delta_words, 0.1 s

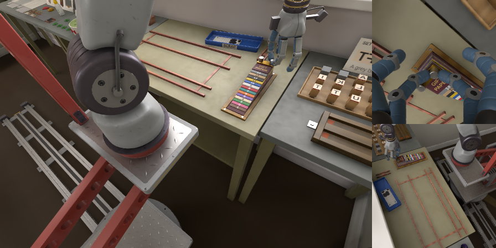R 263 372 533, 1 100 0, 4 0 -100, 82, tips 18 -49 147, 18 50 147, -18 13 144, -18 -14 145. Base. Camera 1225, -9 78 61, 99 11 0

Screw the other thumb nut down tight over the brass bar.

R left 2 near 9 cw 28 open 1t500499500i500500500m500493497r500507497 B500500500
